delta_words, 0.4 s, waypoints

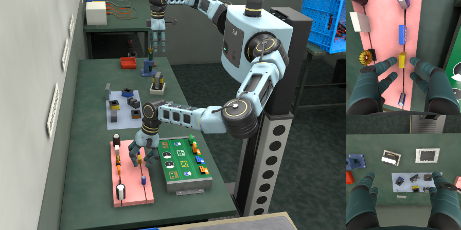R -51 549 1521, 0 100 0, 19 0 -98, 112, tips 19 -66 131, 19 66 131, -19 66 131, -19 -66 131. L -84 789 957, -22 97 -4, 96 22 19, 25, tips 18 21 131, 19 -21 131, -19 -21 131, -19 22 131. Base. Camera 826, 2 52 85, 100 -4 0

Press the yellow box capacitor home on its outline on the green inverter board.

R right 0 L left 2 down 1 tipaway 2 cw 1 tipright 10 open 8t499508502i500500500m500500500r500508502 B500500500
